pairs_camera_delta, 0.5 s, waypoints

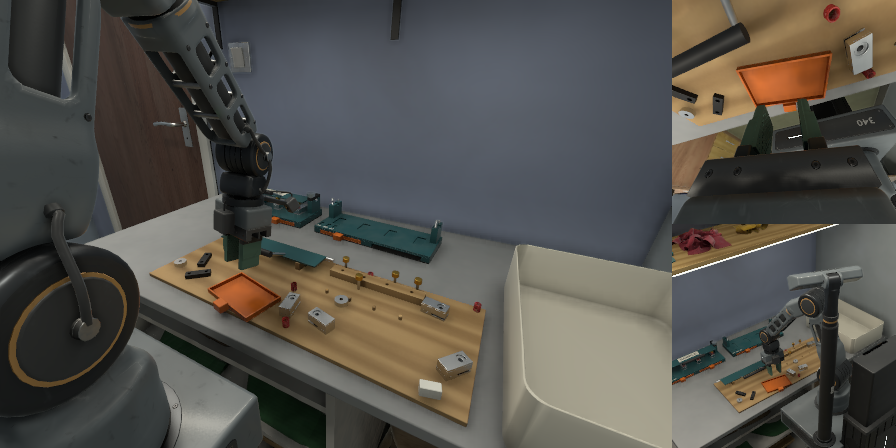R -174 61 556, -12 95 28, 77 27 -57, 33. Base. Camera 377, 1 -91 -41

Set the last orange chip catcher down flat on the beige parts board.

position x=-41 y=+47 z=-40 rotation rx=-1.5 ry=+0.8 rz=+1.7
